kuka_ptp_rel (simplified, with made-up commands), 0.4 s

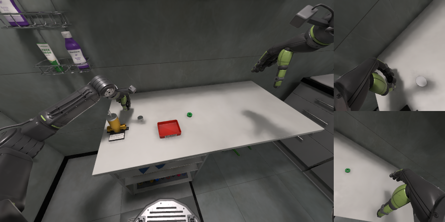R joints 100 66 -59 98 -99 98 -151, 474 -365 307, 0 0 -100, 100 0 0, 96, tips 15 -12 123, 21 106 124, 4 106 125, -13 107 122, -28 104 102. L joints 69 44 -61 96 50 -79 45, 582 215 75, -1 0 -100, -100 1 1, 17, tips 15 -28 125, 24 -61 126, 6 -60 125, -10 -41 61, -21 -40 55. Torso joints 304. Camera 104 -2 493, 72 -1 -69, -2 -100 0

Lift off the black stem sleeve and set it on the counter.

R: PTP_REL {A1 0.03, A2 0.06, A3 0.02, A4 0.09, A5 0.04, A6 0.03, A7 0.04}
L: PTP_REL {A1 -4.23, A2 -3.42, A3 -1.72, A4 -6.16, A5 -4.52, A6 6.32, A7 -0.40}
L: GRIP(2.2)
